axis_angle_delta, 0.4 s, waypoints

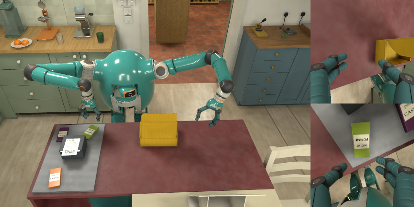R 330 -190 102, 0 1 -100, -43 -90 -1, 63, tips 0 -42 146, 12 38 146, -12 38 147. L 433 461 152, 15 -40 -90, -10 -91 39, 69, tips 0 45 146, 12 -41 147, -12 -41 147. Base. Camera 1412 144 1113, -76 3 -64, 4 100 0

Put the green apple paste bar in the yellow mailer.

right position: 1.9 -0.9 -6.1; rotation: -0.59 -0.58 0.56 0.1; gripper: 6.7; thumb: 0.0 -0.1 0.0; index: 0.0 0.4 0.1; middle: 0.0 0.4 0.0
left position: 0.0 0.0 0.0; gripper: 6.8; thumb: 0.0 -0.1 -0.1; index: 0.0 -0.1 0.0; middle: 0.0 -0.1 0.0
base: 0.0 0.0 0.0
